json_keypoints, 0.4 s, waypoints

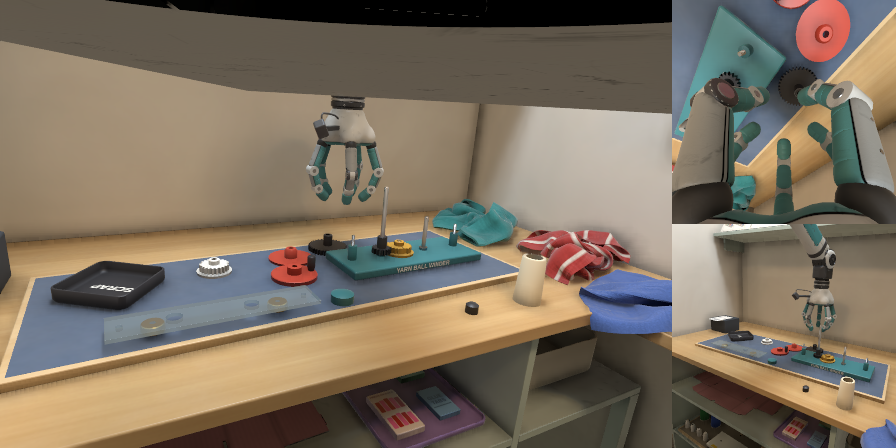R 741 105 132, 1 0 -100, 99 11 1, 59, tips 0 -38 146, 35 -11 146, 22 30 146, -22 30 147, -35 -12 147. Camera -28 181 289, 96 -8 -27, -7 -100 5
{"arm": {"points": [740.6, 105.0, 251.7, 702.1, 101.0, 131.5, 780.6, 109.4, 132.0], "thumb": [0.0, -38.2, 146.5], "index": [35.3, -11.4, 146.3], "middle": [22.1, 30.0, 146.4], "ring": [-21.8, 29.8, 146.5], "little": [-35.2, -11.6, 146.7]}}

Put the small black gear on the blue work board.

{"arm": {"points": [697.5, 52.3, 307.6, 649.9, 47.6, 187.5, 745.9, 57.2, 187.8], "thumb": [0.0, -46.5, 146.5], "index": [43.7, -14.8, 146.3], "middle": [27.0, 37.5, 146.4], "ring": [-27.7, 37.5, 146.5], "little": [-43.7, -14.1, 146.7]}}
